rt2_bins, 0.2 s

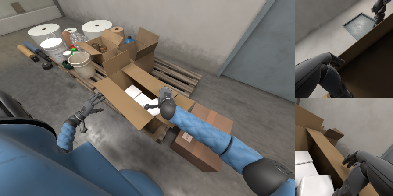R 636 192 471, 22 23 -95, 88 37 30, 81, tips 17 -1 124, 28 96 125, 6 96 125, -17 96 121. L 432 519 379, 88 -11 -45, -45 5 -89, 96, tips 17 13 122, 29 -106 123, 6 -107 125, -18 -107 121. Camera 297 44 989, 47 34 -82, 59 -81 0

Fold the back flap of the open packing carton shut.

0 122 117 159 128 128 128 0 128 124 127 128 129 128 128 132 128 128 131 128 139 127 155 129 140 128 0 128 128 128 128 128 128 128 128 128 128 128 128
